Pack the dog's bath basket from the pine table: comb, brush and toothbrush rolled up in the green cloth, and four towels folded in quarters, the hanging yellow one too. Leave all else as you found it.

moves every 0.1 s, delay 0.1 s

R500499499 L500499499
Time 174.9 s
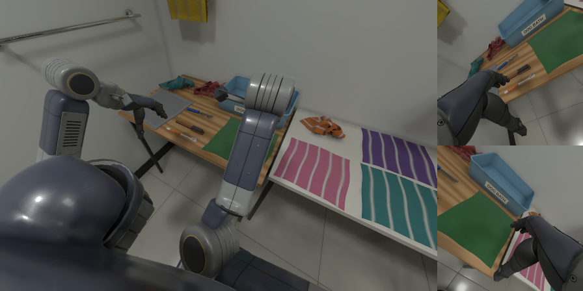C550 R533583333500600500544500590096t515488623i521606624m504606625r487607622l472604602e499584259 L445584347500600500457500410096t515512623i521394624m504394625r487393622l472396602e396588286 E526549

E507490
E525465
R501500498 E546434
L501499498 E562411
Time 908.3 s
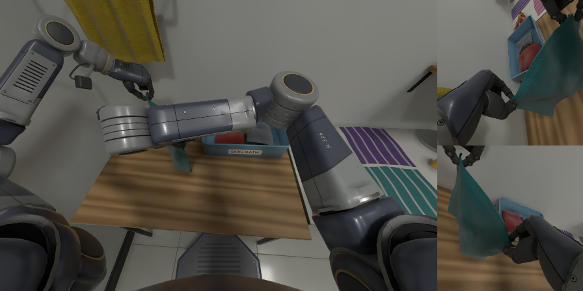C552 R472587323495599511540492591000t516539624i517556625m506545563r490543556l478542551e538544315 L437576366494596526405502468000t516462623i516446624m507455563r490457556l478459551e387555283 E500552

R500490506498501494500e494485495 L497504509495487494500
R500490506498501494500e493487495 L497505509496487494500
R499491506499501494500e494488495 L497505509496487494500
R499492506499500494500e492487494 L497504509495487494500
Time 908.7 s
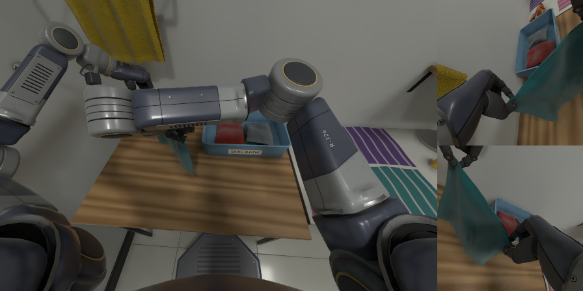C552 R472583326504600508541491591000t516539624i517556625m506545563r490543556l478542551e536538313 L436578371499598518414508450000t516462623i516446624m507455563r490457556l478459551e387557284 E500552

R499492506499501495500e493488494 L497504508495487494500
R500495504499501497500 L499502505497492496500
L500500501
R502499499
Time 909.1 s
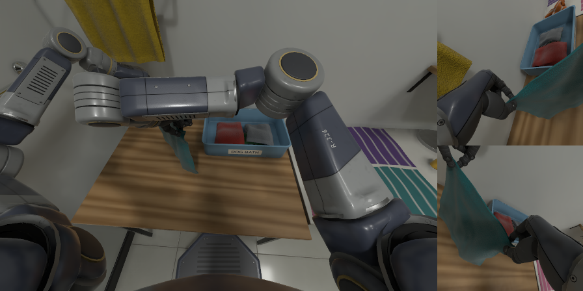C552 R472581328511599507541490591000t516539624i517556625m506545563r490543556l478542551e533533311 L435580374504599512423511437000t515462623i516446624m507455563r490457556l478459551e388557284 E500552

hold
hold
hold
hold
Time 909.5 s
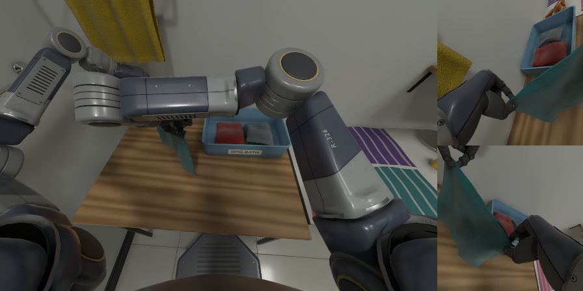C552 R472581328510599507541490591000t516539624i517556625m506545563r490543556l478542551e533533311 L435580374504599512423511437000t515462623i516446624m507455563r490457556l478459551e388557284 E500552

hold
hold
hold
hold
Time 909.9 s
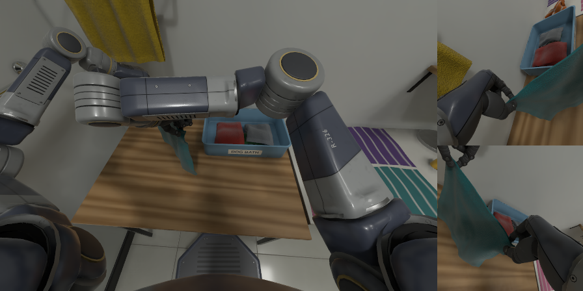C552 R472581328510599507541490591000t516539624i517556625m506545563r490543556l478542551e533533311 L435580374504599512423511437000t515462623i516446624m507455563r490457556l478459551e388557284 E500552

hold
hold
hold
hold
